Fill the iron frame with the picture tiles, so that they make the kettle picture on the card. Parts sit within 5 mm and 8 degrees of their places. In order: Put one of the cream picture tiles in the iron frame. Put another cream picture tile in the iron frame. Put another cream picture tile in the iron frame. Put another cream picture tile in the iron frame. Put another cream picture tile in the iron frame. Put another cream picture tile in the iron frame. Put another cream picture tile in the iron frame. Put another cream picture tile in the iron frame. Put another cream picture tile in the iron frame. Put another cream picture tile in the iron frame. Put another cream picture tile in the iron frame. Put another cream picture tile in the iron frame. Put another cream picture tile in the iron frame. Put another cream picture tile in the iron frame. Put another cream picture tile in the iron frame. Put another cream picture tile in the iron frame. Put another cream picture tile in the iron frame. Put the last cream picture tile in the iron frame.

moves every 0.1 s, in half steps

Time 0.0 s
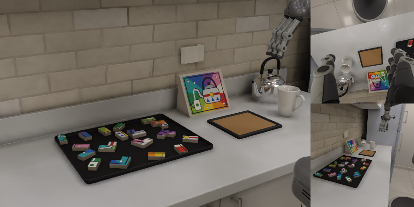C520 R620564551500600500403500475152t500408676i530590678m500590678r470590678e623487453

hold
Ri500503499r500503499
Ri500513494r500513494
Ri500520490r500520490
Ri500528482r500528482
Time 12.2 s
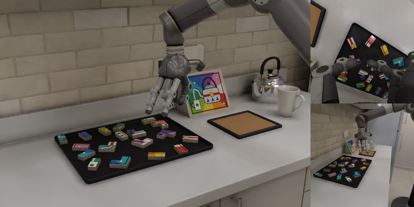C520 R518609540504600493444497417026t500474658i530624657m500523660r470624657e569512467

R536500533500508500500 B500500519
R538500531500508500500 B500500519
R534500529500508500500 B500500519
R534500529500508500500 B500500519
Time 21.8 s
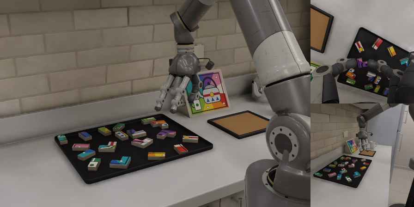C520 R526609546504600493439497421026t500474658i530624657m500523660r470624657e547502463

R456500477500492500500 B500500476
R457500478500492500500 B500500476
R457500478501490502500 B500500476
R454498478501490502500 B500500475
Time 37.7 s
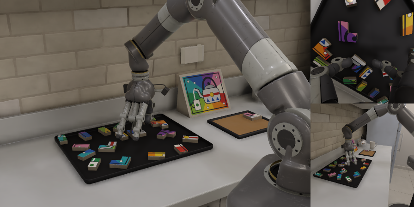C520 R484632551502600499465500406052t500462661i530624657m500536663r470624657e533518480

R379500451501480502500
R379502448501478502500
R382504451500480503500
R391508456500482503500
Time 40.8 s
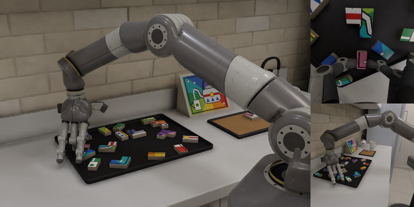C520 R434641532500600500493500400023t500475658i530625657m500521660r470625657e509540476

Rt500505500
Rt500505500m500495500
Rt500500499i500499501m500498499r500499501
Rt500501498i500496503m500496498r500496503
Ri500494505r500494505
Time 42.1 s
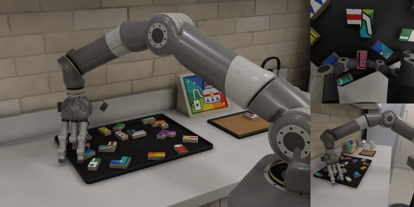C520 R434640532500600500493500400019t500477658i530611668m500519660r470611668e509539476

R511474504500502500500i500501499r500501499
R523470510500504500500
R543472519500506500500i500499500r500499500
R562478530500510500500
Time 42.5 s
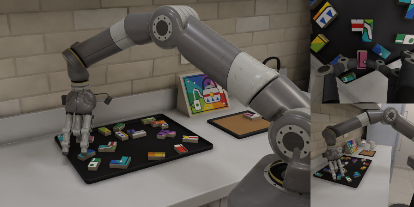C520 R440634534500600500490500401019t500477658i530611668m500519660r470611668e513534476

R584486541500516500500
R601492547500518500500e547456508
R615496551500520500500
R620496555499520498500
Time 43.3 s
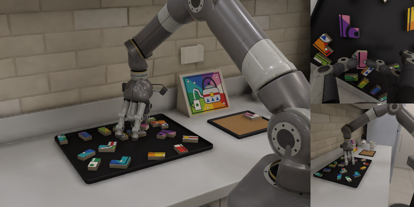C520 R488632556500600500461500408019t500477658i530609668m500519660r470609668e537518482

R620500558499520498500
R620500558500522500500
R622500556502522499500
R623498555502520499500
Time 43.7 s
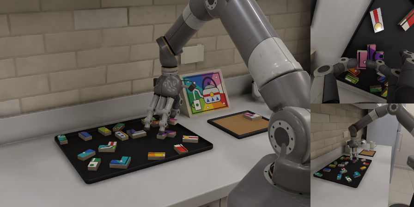C520 R512632567500600500448500414019t500477658i530609668m500519660r470609668e548518487

R620500555500520500500e542510523
R622500556500522500500
R619500556500522500500
R620500555502520499500
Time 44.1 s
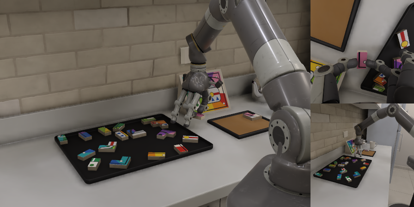C520 R542632581500600500434500425019t500477658i530609668m500519660r470609668e558521493

R622500556502520499500
R620500555500520500500
R622500556500522500500
R620502555502522499500
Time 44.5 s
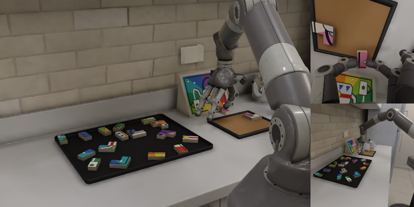C520 R569632594500600500423500437019t500477658i530609668m500519660r470609668e569529501

R610506551502518499500
R597508545502516499500
R578508537502514499500
R560508527502510499500
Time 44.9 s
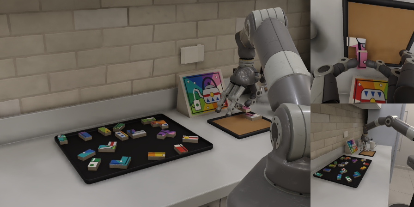C520 R591634604500600500415500447019t500477658i530609668m500519660r470609668e579542509

R539506517500506500500
R524506511500504500500
R513504507
R507500502502502499500
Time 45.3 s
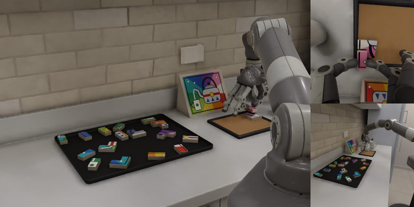C520 R597635607500600499413500450019t500477658i530609668m500519660r470609668e583548511

hold
hold
hold
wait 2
R498506501i500501500m500497499r500501500
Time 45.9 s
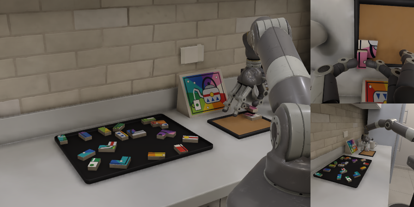C520 R598635607500600500413500451019t500477658i530609668m500519660r470609668e583547511

R498512504498498501500t500502499i500502499r500502499
R497512502i500503498r500503498
R500510500i500503498r500503498
R499508496i500504498r500504498
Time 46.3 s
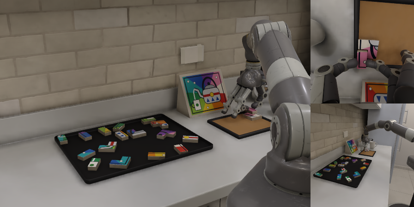C520 R597637607500600499413500450019t500477658i530612667m500519660r470612667e583550512

R499510496i500504498m500498499r500504498
R499508498i500502498r500502498
Ri500503497r500503497
hold
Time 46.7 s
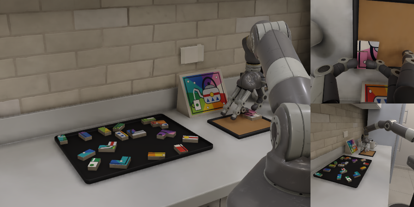C520 R597639607500600499413500450019t500477658i530615665m500519660r470615665e583550512

Ri500502499r500502499
R500500500
hold
Rt500501499i500499500r500499500
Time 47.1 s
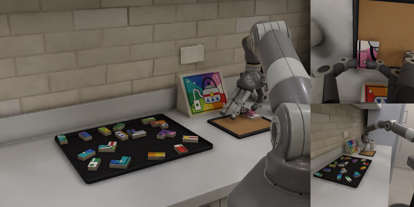C520 R597639607500600499413500450019t500477658i530618663m500519660r470618663e583550512

Rt500501500i500500499m500499500r500500499
Rt500499500i500501499m500501500r500501499
Rt500498500m500503500
Rt500496500i500502499m500505500r500502499
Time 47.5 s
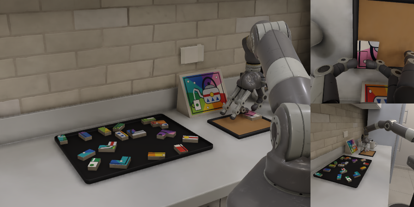C520 R597639607500600499413500450020t500476658i530618662m500520660r470618662e583550512

Rt500498500i500503497m500504500r500503497
Ri500504496r500504496
Ri500505496r500505496
hold
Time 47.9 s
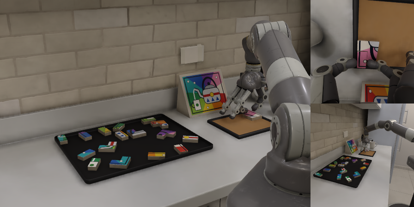C520 R597639607500600499413500450026t500474658i530622659m500524660r470622659e583550512

Ri500502498r500502498
R500498500
R500490500i500500499r500500499
R499482498i500505496r500505496
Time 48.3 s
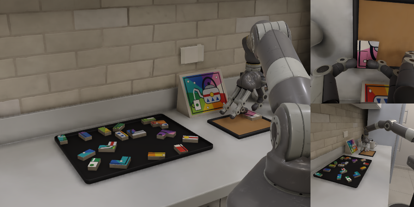C520 R597638607500600499413500450026t500474658i530620661m500524660r470620661e583550512

R491476492i500505496r500505496
R479476486500496500500
R461478477500492500500
R445482467500488500500
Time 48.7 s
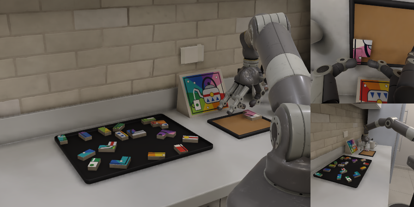C520 R593633604500600500415500448026t500474658i530624657m500524660r470624657e580542509

R424488456498484501500e455438469
R409492447498480501500
R399496440498478501500
R393498437498478501500
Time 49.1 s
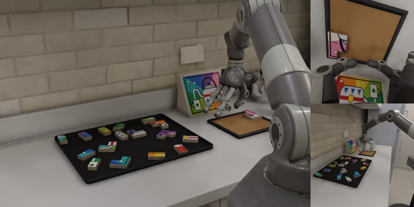C520 R573632593499600499423499436026t500474658i530625657m500524660r470625657e571528501

R393498437497478500500
R393500437497478500500
R390500436498476501500
R393500437498476501500
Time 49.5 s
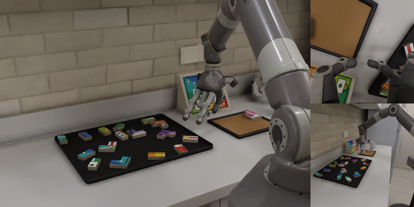C520 R549632579499600499436499423026t500474658i530625657m500524660r470625657e561518492

R393500437498478501500
R395504438498478501500
R401506443497480502500
R413510449498482501500
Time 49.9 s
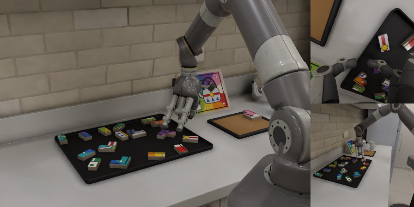C520 R526632565499600498450497413026t500474658i530625657m500524660r470625657e554514486

R432512460498484501500
R447510468498488501500
R464508480498492501500
R477508487
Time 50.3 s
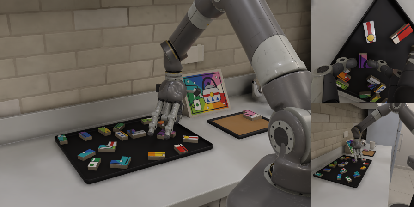C520 R514635558499600497459497409026t500474658i530625657m500524660r470625657e549513484

R489506493500498500500
hold
R499500498
hold
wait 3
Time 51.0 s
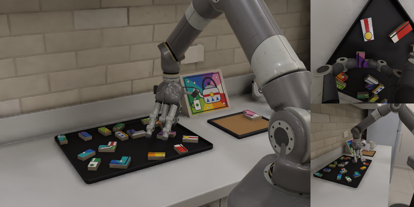C520 R512636557499600497459497409026t500474658i530625657m500524660r470625657e549513484

R501506504
R501512507500498500500
R501518504
R500518500
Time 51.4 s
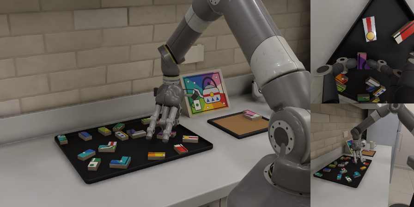C520 R513639558499600497460497408026t500474658i530625657m500524660r470625657e548515485

R500516500
R500512500e491506502
R500508500
R499506498
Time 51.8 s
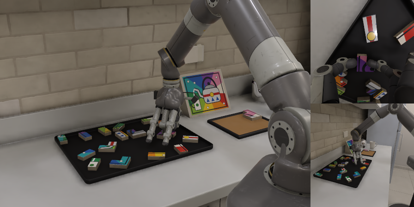C520 R512641558499600497460497408026t500474658i530625657m500524660r470625657e547516486

hold
hold
hold
Rt500505500m500495500
hold
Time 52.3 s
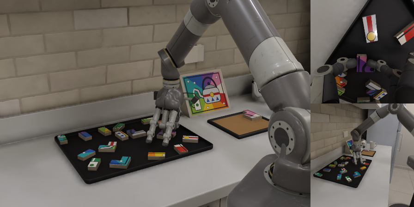C520 R512641558499600497460497408023t500476658i530625657m500522660r470625657e547516486

Rm500495500
Rt500504500m500495500
R500500500t500500499i500499500m500496498r500499500
Rt500502498i500497503m500495497r500497503
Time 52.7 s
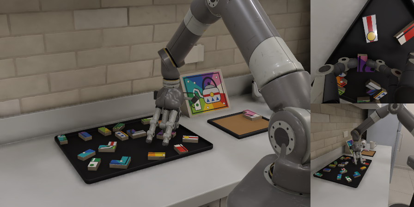C520 R512641558499600497460497408019t500478659i530624657m500520661r470624657e547516486

Ri500494505r500494505
R500498500t500504498i500492506m500493497r500492506
Rt500505498
R500496500i500497502m500492497r500497502
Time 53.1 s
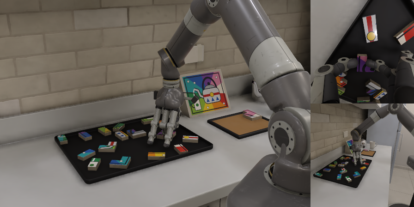C520 R512641558499600497460497408019t500477658i530612668m500519660r470612668e547516486

Rt500506497i500501500m500491496r500501500
R500496500i500501499r500501499
R500492500t500507497i500500499m500489495r500500499
R500486500i500496502r500496502
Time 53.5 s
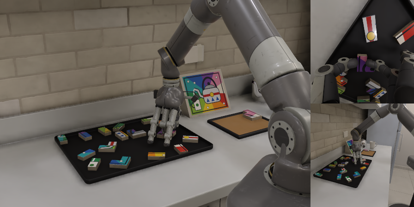C520 R512640558499600497460497408019t500477659i530610668m500519661r470610668e547516485

R503478500500504500500t500507496i500492505r500492505
R507472502500510500500i500492505r500492505
R514470504500522500500i500492505r500492505
R522476505498538501500
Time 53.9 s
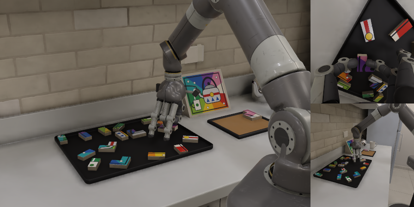C520 R515634559498600497449497414019t500477658i530602673m500519661r470602673e548513483

R531482506498552501500
R540488509500566500500
R547494511500576500500
R550498511499582498500
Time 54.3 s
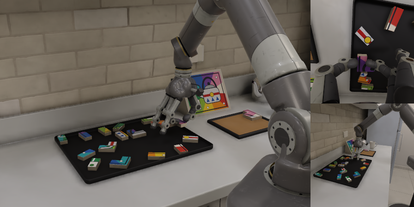C520 R524632561497600498412496452019t500477658i530600674m500519661r470600674e549511481

R551500513499586498500
R551500513500586500500
R550498514502584499500e489498493
R550498514502584499500e485502497
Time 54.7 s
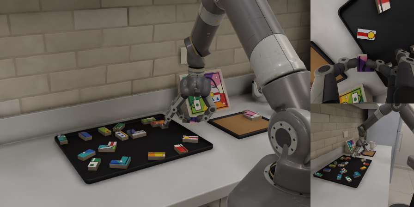C520 R535632564497600501401497516019t500477658i530600674m500519661r470600674e548511480

R547500517500586500500e487506500
R548500518500586500500e488508504
R548500518500584500500e487510506
R546500519500584500500
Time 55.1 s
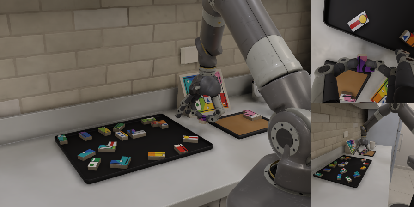C520 R546632568497600502432497574019t500477658i530600674m500519661r470600674e545512481

R545500521502586499500
R544500523502586499500
R543500525500584500500
R543500525500584500500
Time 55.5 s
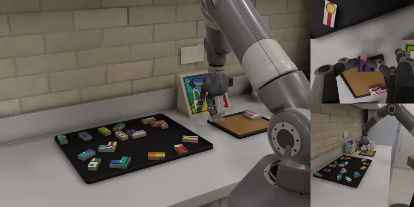C520 R555632573500600503492497600019t500477658i530600674m500519661r470600674e542517484

R542500528500586500500
R541500529500586500500
R541500532502586499500e480542526
R541500532502584499500e483546527
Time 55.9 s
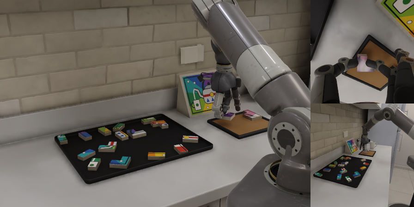C520 R565632580502600503556497583019t500477658i530600674m500519661r470600674e538525489

R536500533500584500500e491548530
R537500534500586500500
R539500536502586499500
R537500537502586499500
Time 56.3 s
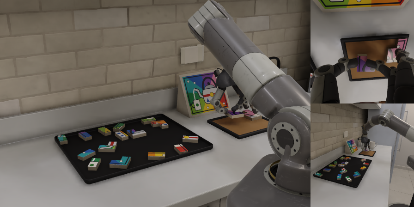C520 R573632587504600501595496531019t500477658i530600674m500519661r470600674e537536496

R536498538502584499500
R537500540501584502500
R537502540501586502500
R537502540502586499500
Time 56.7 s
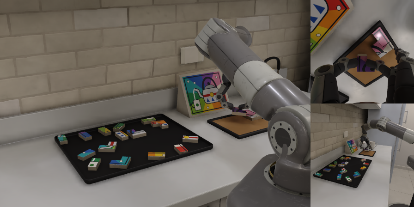C520 R581632596503600498594496466019t500477658i530600674m500519661r470600674e543548505

R534504539502582499500
R530506538501574502500
R527508530501562502500
R522508524502548499500
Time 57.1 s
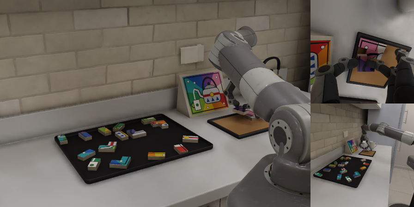C520 R587634604502600497564496423019t500477658i530600674m500519661r470600674e554559512

R512508516502536499500
R509506511501524502500
R506504508501512502500
R502502503500506500500
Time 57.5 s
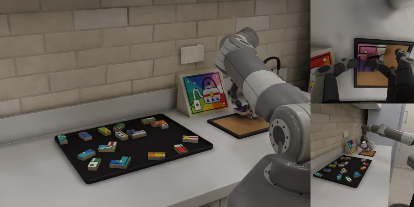C520 R589635606502600497550496414019t500477658i530600674m500519661r470600674e559563514

R498500501
hold
hold
hold
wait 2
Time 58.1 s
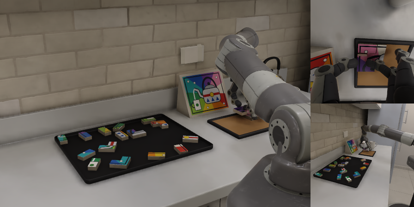C520 R589635606502600497550496413019t500477658i530600674m500519661r470600674e559563514

R499504498498500501500
R496510498
R497512500497498500500
R498510501
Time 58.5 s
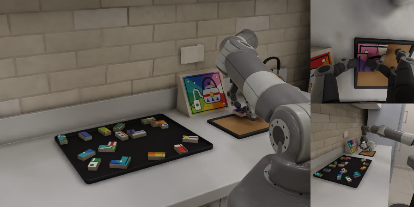C520 R588637606502600495550495414019t500477658i530600674m500519661r470600674e560564514

R503508500
R503508500
R503508500
R502506499
